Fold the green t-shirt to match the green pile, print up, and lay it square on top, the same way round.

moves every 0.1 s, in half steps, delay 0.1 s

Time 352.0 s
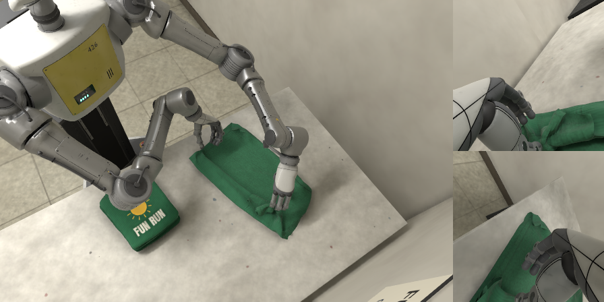C562 R486776400503584447579530553036t514525634i525577635m507577635r489577632e432723332 L548774344497598480517521596036t514475634i525423635m507423635r488422632e510722453

R502480504512512499500i500501500m500501500r500501500 L519464526506494499500t500501500i500499500m500499500r500499500
R503474506514514500500 L525454533508494499500
R505472509516514500500t500499500i500501500m500501500r500501500 L528452537510494499500t500501500i500499500r500499500
R505472513516516498500m500501500 L532452540510494499500r500499500
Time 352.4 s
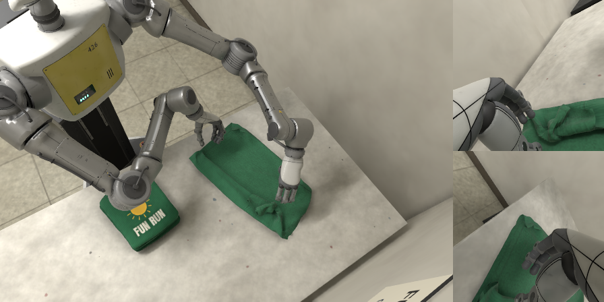C562 R487773401500588453583526549038t514524634i525578635m507578635r489578632e431724331 L552767350498599484513516598038t514476634i525422635m507422635r488422632e513717456

R505472513516516498500t500499500i500501500m500501500r500501500 L532456542510492499500t500502500i500499500m500499500r500499500
R507472513516516498500t500499500 L532456544510492499500t500501500
R507472513516516500500t500499500i500501500m500501500r500501500 L532458544510492499500t500501500i500499500m500499500r500499500
R506474515516516500500t500499500 L532464544510492499500t500501500
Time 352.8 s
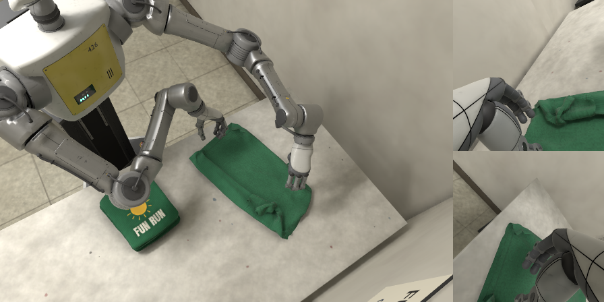C562 R488767405496593464589520542040t514523634i525579635m507579635r489579632e431726332 L560758359499600491508509599040t514478634i525421635m507421635r488421632e516711461

R506474515516514498500t500499500i500501500m500501500r500501500 L531468546510492499500i500499500m500499500r500499500
R508474515516514498500t500499500 L531470548510494499500
R506474515516514498500 L531470548510496499500
R506476517515514496500 L531474548508498499500
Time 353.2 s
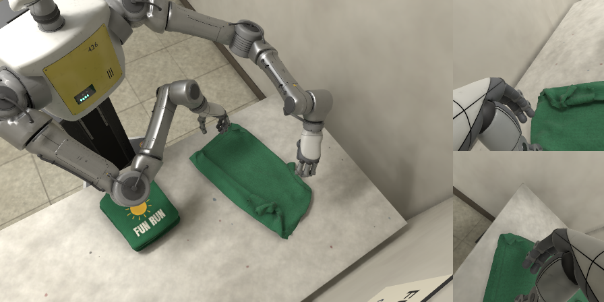C562 R491762409493597478593514533042t514522634i525580635m507580635r489580632e430728335 L568751370500600499502501600042t514478634i525420635m507420635r488420632e518704466

R506476519513512493500 L533476552506498499500e507474513
R508476523513512493500 L530476554506500501500e507472511
R508476523513512493500 L530478556506500501500
R507476525513512493500 L530480558506500501500
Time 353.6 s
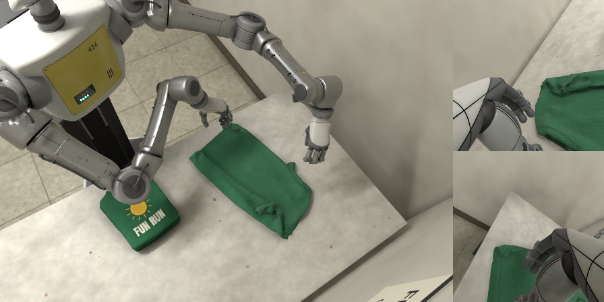C562 R492758413495599487596509527042t514522634i525580635m507580635r489581632e430730337 L574747380500600503502497600042t514478634i525420635m507420635r488419632e519700469

R507478525513510493500e506500517 L530482558506500499500
R507478525511510495500 L526484553506500499500
R506480521511510495500 L523488547
R502486516509508495500e505498509 L516492536504500500500
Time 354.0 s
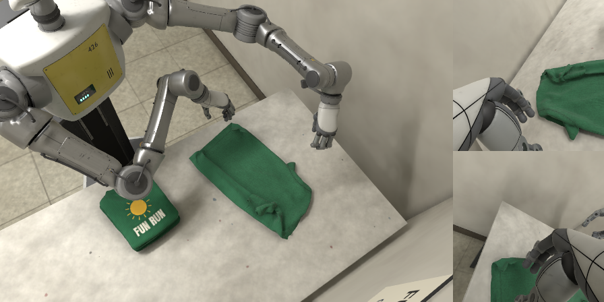C562 R495753418498600496598503519042t514522634i525580635m507580635r489581632e431730341 L581744391501600507502493600042t514478634i525420635m507420635r488419632e520696473

R501492510e508488499 L509494525
R499494506502502498500e506488497 L503496512
hold
hold
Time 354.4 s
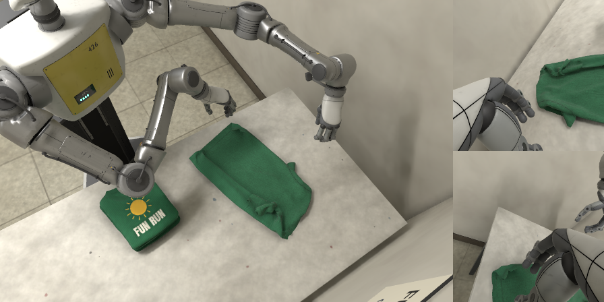C562 R496751421500600500599500515042t514522634i525580635m507580635r489581632e432729342 L584743397500600508502492600042t514478634i525420635m507420635r488419632e520694474

hold
R496498500
R492498497 L492496499 B501501500
R488498497 L486496498 B503503500
R484498498 L482498498 B505505500
R482500498 L482500498 B506506500
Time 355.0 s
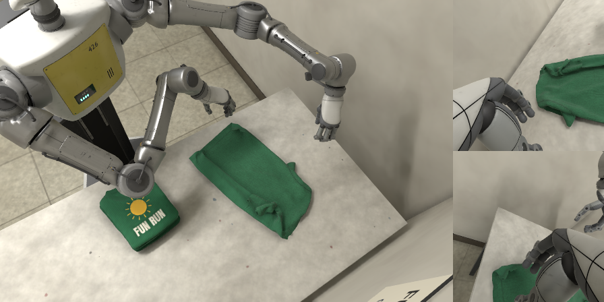C562 R495751421500600500599500515042t514522634i525580635m507580635r489581632e433730342 L583743397500600508502492600042t514478634i525420635m507420635r488419632e521695475

R478500498 L478500498 B507508500
R472498495 L472496495 B509509500
R468498495 L468496495 B510510500
R466498494 L466498494 B511510500
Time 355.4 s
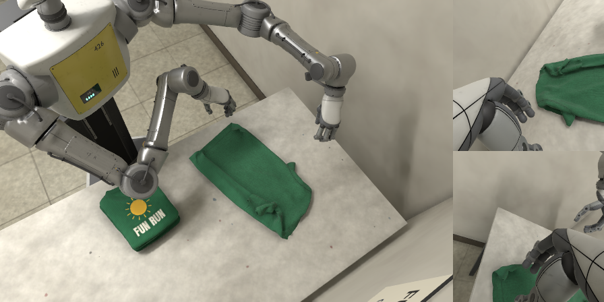C562 R496751421500600500599500515042t514522634i525580635m507580635r489581632e436732341 L584743397501600508502492600042t514478634i525420635m507420635r488419632e526696480

R466498494 L466498494 B511511500
R464498494 L464496494 B511512500
R464500494 L464498496 B511512500
R464498496 L464498496 B512512500
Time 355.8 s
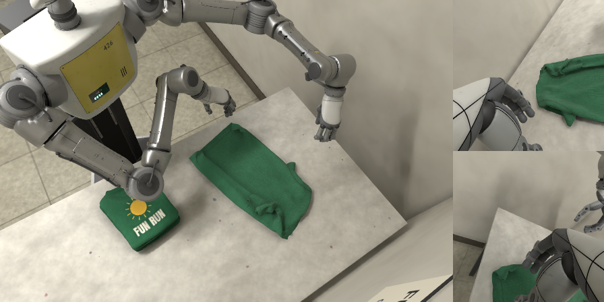C562 R496751421500600500599499515042t514522634i525580635m507580635r489581632e439733340 L584743397501600509502491600042t514478634i525420635m507420635r488419632e530696484

R466498496 L464496494 B512511500
R468498495 L467498492 B511511500
R468498495 L468498495 B510510500
R470498495 L470496497 B509509500
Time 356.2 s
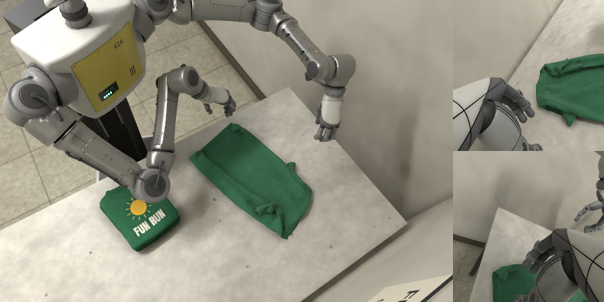C562 R496751421500600500599500515042t514522634i525580635m507580635r489581632e444735340 L584743397501600508502492600042t514478634i525420635m507420635r488419632e535697489

R474500497 L474496497 B508508500
R478498498 L478496498 B507507500
R482498498 L482498498 B505506500
R486498497 L486498498 B504504500
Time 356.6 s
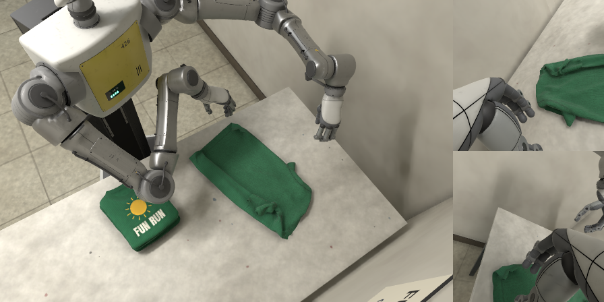C562 R496751421500600500599500515042t514522634i525580635m507580635r489581632e447737340 L584743397501600508502492600042t514478634i525420635m507420635r488419632e540698492

R490498499 L488498497
R494498499
hold
hold
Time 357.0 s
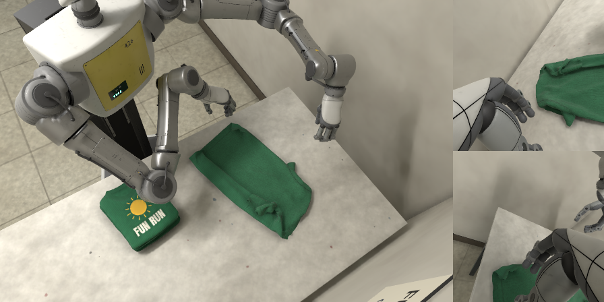C562 R495751421500600500599500515042t514522634i525580635m507580635r489581632e448737340 L583743397500600508502492600042t514478634i525420635m507420635r488419632e541698492

hold
R504504500500498498500e503490490 L497506492498504500500
R510510501500494498500i500499500m500499500r500499500e504484480 L496516481496506500500
R516516500500490496500e501486476 L495530467496510502500
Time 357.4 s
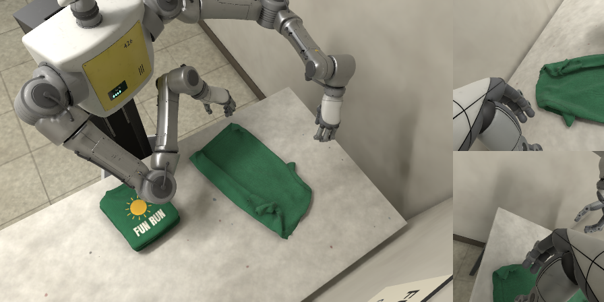C562 R496752422501600500599499516042t514522634i525580635m507580635r489581632e448737339 L583744397500600508503492600042t514478634i525420635m507420635r488419632e541698492

R522522498502486496500t500501500 L496538459494514501500
R528528499503482494500 L495546451490518501500
R530532501503480492500t500502500i500499500m500499500r500499500 L495550449490520503500
R528534503503480492500t500505499i500497500 L495552451490522503500
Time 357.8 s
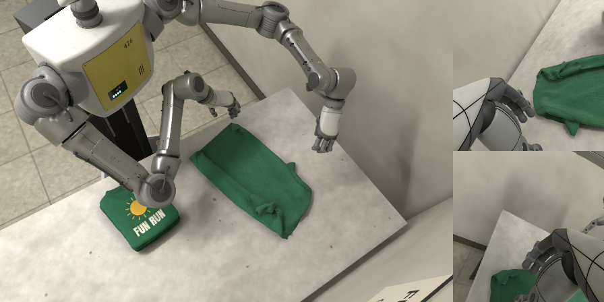C562 R501756422503600501597497525041t514522634i525579635m507579635r489580632e447735335 L583751389500600503512497599042t514478634i525420635m507420635r488419632e541704485

R526534503505480492500t500501500i500499500m500499500r500498500 L495550453488522501500
R524532503505480492500t500503500i500499500 L492548459488522501500
R520532502503480492500t500506499i499497499m500498499r500498500 L492544463490522503500
R516532504503480492500t500501500i500499500m499500500 L491540469490520503500
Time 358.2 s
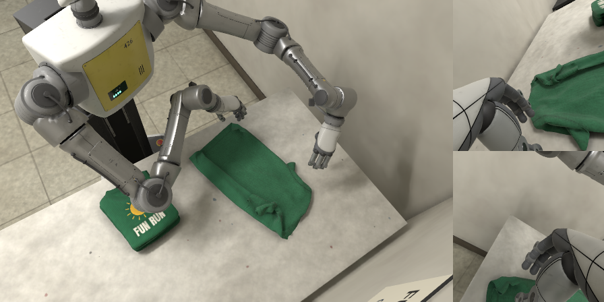C562 R507764422507600504592492539037t514525634i525577635m507578635r489578632e445735331 L583763379497600495528505596042t514478634i525420635m507420635r488419632e540711473

R512534505503480492500t500504499i500497500m500498500 L491540473488520501500
R508534505503482494500t499497501i500501501m500500501 L488538479490518501500
R505534507502484496500t499500500i500499500r500499500 L488536483492516501500
R503534506504486496500t500497500i500501500m500499500 L487534487496514502500
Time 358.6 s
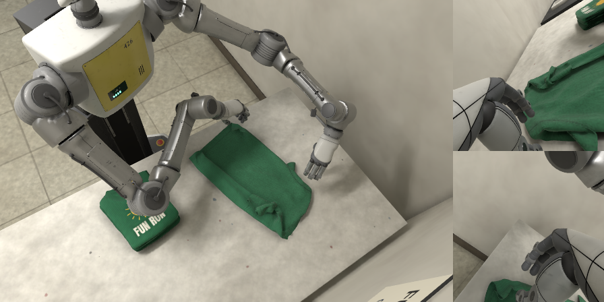C562 R511771424511599506585487551031t515528634i525575635m506577635r489577632e443736329 L581772372494599488541513590042t514478634i525420635m507420635r488419632e538715463

R501534506504488496500t500499500m500498500 L487532487496512502500
R502534504502490496500 L487528489498510502500
R502532504502490498500e498502498 L489526491498510502500
R500528504502492498500i500499500e498500498 L491522491498510502500
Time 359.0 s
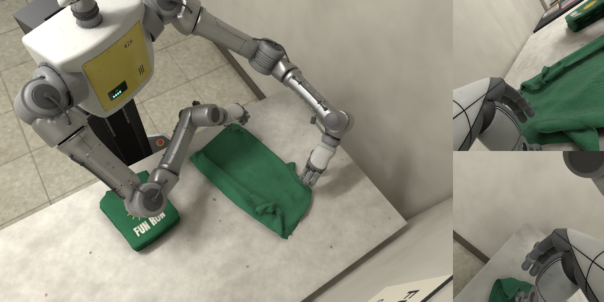C562 R512778425513599509580484558033t515526634i525576635m506575635r489576632e441738329 L579779370491599485549517585042t514478634i525420635m507420635r488419632e536717455

R500524502500492498500i500499500 L495518493498508500500
R498518502500494498500 L494514497498506500500
R498514500502496498500 L494508501
L494500501
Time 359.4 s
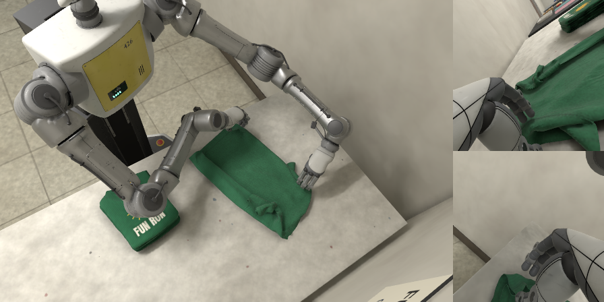C562 R512784426513599510576483563033t515526634i525575635m506575635r489576632e440738329 L578784368489598484554519582042t514478634i525420635m507420635r488419632e535717448

hold
hold
hold
R498500500 L496500500
R498504500 L496502500
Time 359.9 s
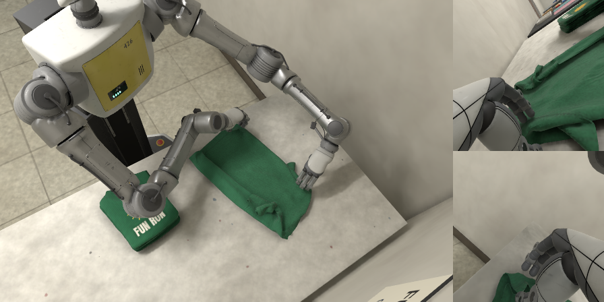C562 R512785426513598512575482563033t515526634i525575635m506575635r489576632e440739329 L578784368489598484554519582042t514478634i525420635m507420635r488419632e535717448

R498506500 L496504502
R498508500 L498508502
R500510500 L496512502
R500510500 L496512500
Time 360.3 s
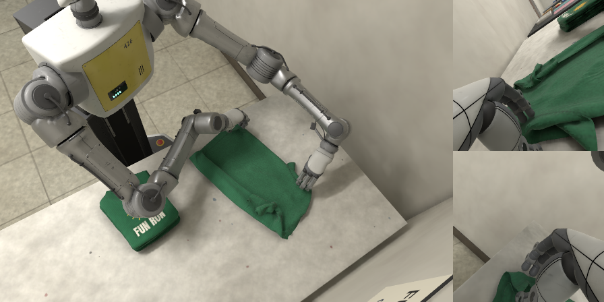C562 R513787426513598512575482563033t515526634i525575635m506575635r489576632e439740330 L579786368489598484554519582042t514478634i525420635m507420635r488419632e534717445

R498508500 L496510502
R498508500 L496508502
R498506500 L494506503
R500504500 L494502501
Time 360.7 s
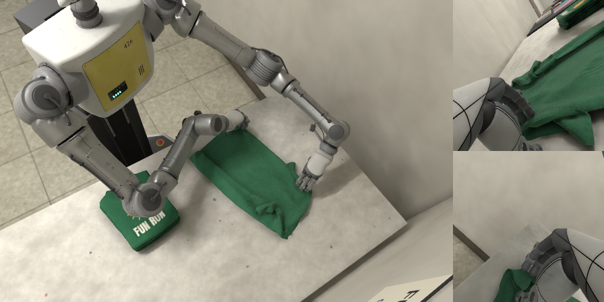C562 R513789426513598512575482563033t515526634i525575635m506575635r489576632e439740330 L579789368489598484554519582042t514478634i525420635m507420635r488419632e534717443

L494502501
R498500500
Rt500501500 Lt500501501
Lt500502501
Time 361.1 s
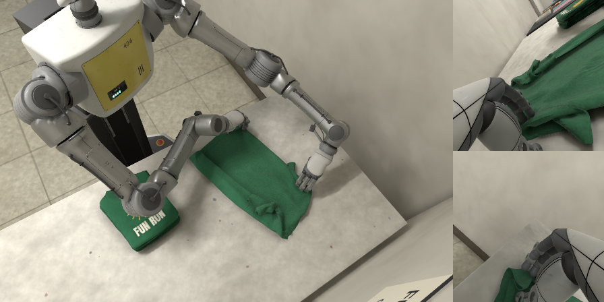C562 R513789426513598512575482563033t515526634i525575635m506575635r489576632e439741331 L579789368490598484554519582042t514478634i525420635m507420635r488419632e533717442

Ri500499500m500499500r500499500 Lt500501500r500501500
Rt500503500i500498500r500496500 Li500501500m500501500
Rt500508498i500495499m500497499r500494500 Lt500501500
Rt501510498i499495499m500497499r500494500
Rt500509498i499495499m500497499 Lt500500501i500501500m500502500r500502500
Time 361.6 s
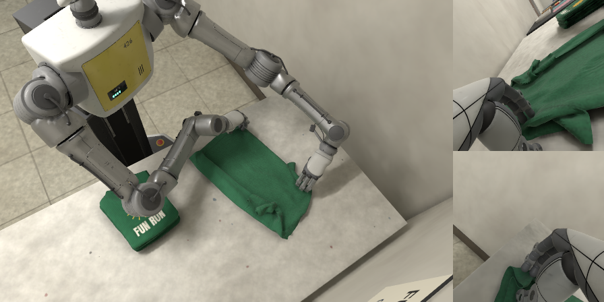C562 R513789426513598512575482563022t516533633i525570635m506573635r489570632e439741330 L579789368490598485554519582041t514478634i525421635m507421635r488420632e533717442

R496498498t500506499m500497500r500498500 Lt500499500m500501500r500503500
Rt500506499i500496499m500497500r500498500 Lt501490498i499506499m500503499r500506500
R494498497t500510497i500494498m500495499r500498500 L492502499t502477494i499513497m500507498
R494500497t500511496i500492498m500495498r500497500 Lt502474493i499515497m499508498r500504500
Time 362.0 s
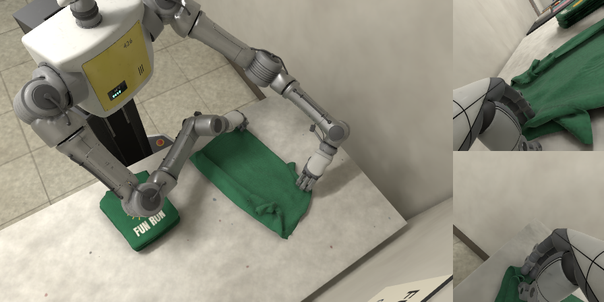C562 R513789425513598512575482563012t517540632i524566634m506569635r489568632e438741330 L579790368490598485554519582033t515472633i525424635m507423635r488425632e533717442

R494500497t500510497i500493499m500495499r500497500 L492496499t502472489i499517495m499511497r500504500
R494498497t500509497i499494499m500496499 Lt502476489i498516495m500511497r500505500
R494498497t500510496i499493498m500496499r500498500 L494496501t500483493i498513496m500509498r500505500
R494500497t500512495i499491497m500495499r500497500 Lt501483492i498515495m500507498r500505500
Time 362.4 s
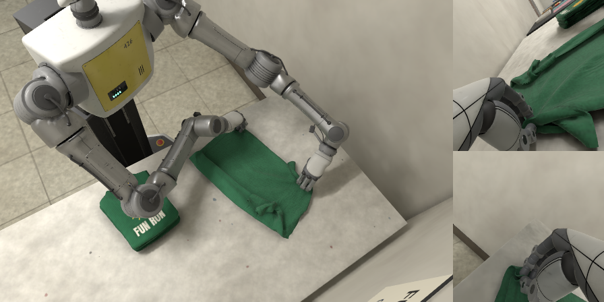C562 R512789425513598512575482563000t518548630i524562633m506563633r489564632e438741330 L578790368489598484554519582000t519450628i523435633m506436632r488431632e533717442

R494500497t500512496 L494498499t501482491i499517494m500507499r500505500
Rt501515494i498488496m500496500r500497500 L492496499t501481490i499519493m500508498r500505500
R494498497t501517492i498486495m500496499r500497500 L492496499t501481490
R494500497t501519491i498484494m500495499r500497500 Lt501479489i497520492m499508497r500503500
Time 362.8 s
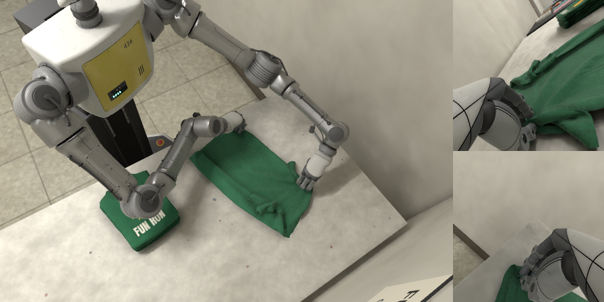C562 R512790425513598512575482563000t519550630i524562634m506559633r489561632e437741329 L578790367489598484554519582000t519450628i525436634m506438633r488436632e533717441

R494500495t501518491i498483494r500497500 Lt502477489i497521492m499509497r500503500
Rt502521489i497481493m500496499 L492496499t502477488
R494498497t502525486i496479491m499495498r500498500 Lt502476488i497522491m500509497r500503500
Rt503526485i496478490m499494498r500498500 L494498501t502475487i495523490m500510496r500503500
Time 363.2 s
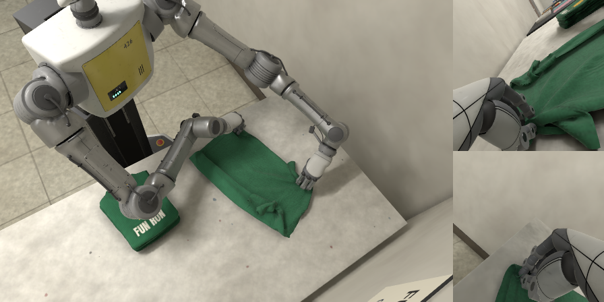C562 R511790424513598512575482563000t519551630i525561635m506555632r489558632e437741329 L578790367489598484554519582000t519450629i527436635m505439634r488440632e533717441

Rt503526485i497476489 Lt502475487m500510496
Rt502525485r500499500 Lt502475486i497525489
Rt502524486m500497499r500499500 Lt502475486m500510496r500502499
Rt502523487i493476489m500497499r500498500 Lt502475486
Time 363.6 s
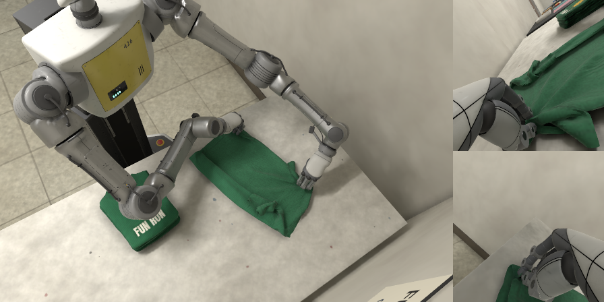C562 R511790424513598512575482563000t520556628i528561635m505551631r489556632e436741329 L578790367489598484554519582000t519449629i520434636m505440634r488442632e533717441

Rt502522487 Lt502475486
R496498498t502522487i492476489r500498500 Lt502475485
Rt502522486i492475488m500498499 Lt502475485
Rt502522486 Lt502475485
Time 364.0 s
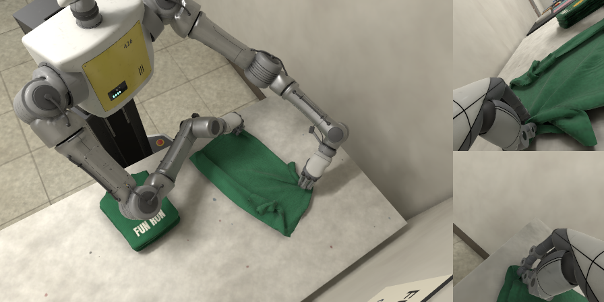C562 R511790424513598512575482563000t520558628i528562636m505549630r489554632e436741328 L578790367489598484554519582000t519449629i518435635m505441634r488443631e533717441

Rt502522486i493474488 Lt502475486
Rt502522487 Lt502475486
Rt502522487 Lt502475486
Rt502522486i493473488 Lt502475486
Rt502522486i493472487m500498500r500499500 L492496501t502475485
Rt502522486 Lt502475485
Rt502522486 Lt502475485
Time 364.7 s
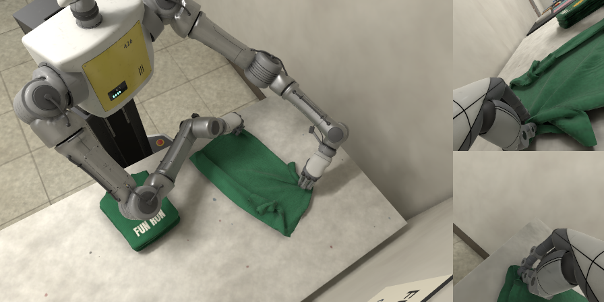C562 R511790424513598512575482563000t520558628i528563637m505548630r489553632e436741328 L578790367489598484554519582000t519449629i518434635m505441634r488443631e533718442

Rt502523486i492472487r500499500 Lt502475486
Rt502523486 Lt502475486
Rt502523485 Lt502475486
Rt502523485i492471487m500498499 Lt502475485m501510495
R498494500t502523485 Lt502475485i503527489
R498490500t502523485 Lt502475485
R498488500t502524485 Lt502475485
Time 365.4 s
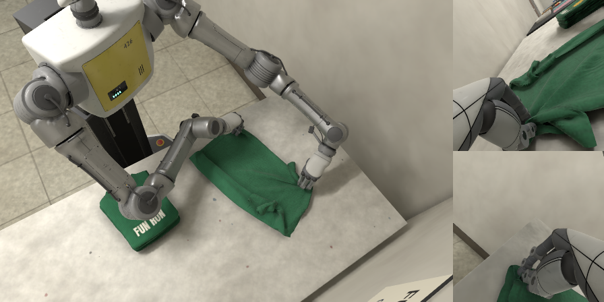C562 R511790424513598512575482563000t520558629i528563637m505546630r489552632e436741328 L578790367489598484554519582000t519448629i520434636m506440634r488443631e533718442

R498488500t502524485 Lt503474486m500511495r500501500
R498490500t502524485 Lt503474485
R498490500t502524485 Lt503474486m499512495r500502500
R496490500t502524485 Lt503474485
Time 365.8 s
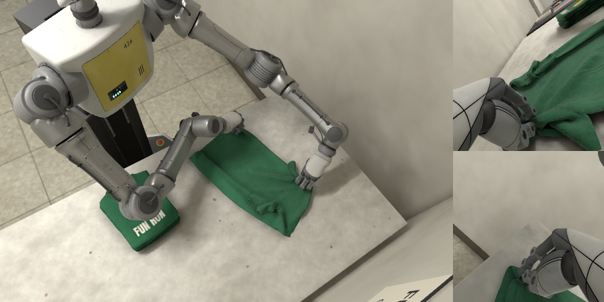C562 R511787424513598512575482563000t520559629i528563637m505546630r489552632e437740328 L578790367489598484554519582000t519448629i529439635m507440635r488444631e533718442

R496490500t502524485 Lt503474485
Rt502524484i492470486 Lt503474485i492524489m500513494
Rt502524484 Lt503474485
Rt502524484 L494498501t503474485r500501500
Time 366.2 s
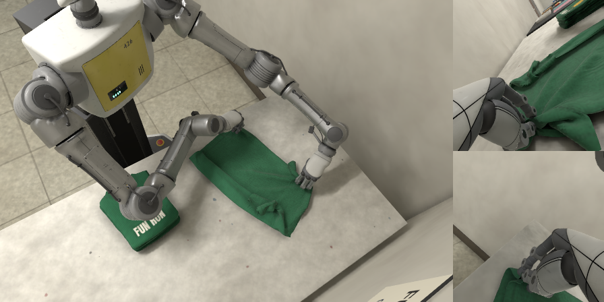C562 R510786424513598512575482563000t520559629i528563637m505546630r489552632e437740327 L578790367489598484554519582000t519447630i528438636m505441635r488445631e533718442

Rt502524484 Lt503474485i495528488
Rt502524484 Lt503474485i496529487
Rt502524484 Lt503474485
Rt502524484 Lt503474485m500513494r500501500
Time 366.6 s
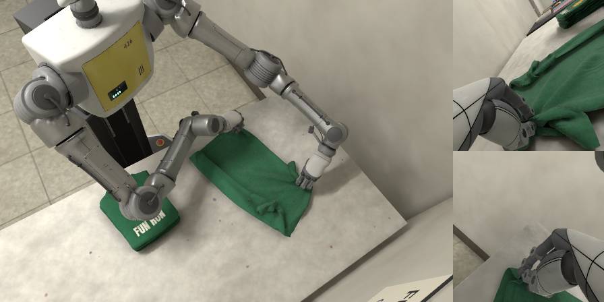C562 R510786424513598512575482563000t520559629i528563637m505546630r489552632e437740327 L578790367489598484554519582000t519447630i526436637m505441635r488446631e533718442

Rt502524484 Lt503474484
Rt502524484 Lt503474484
Rt502524484 Lt503474484
Rt502524484 Lt503474484
Rt502524484 L494496501t503474484
Rt502524484 L494494501502500498500t503474484
R496498500t502524484 L494490499t503474484
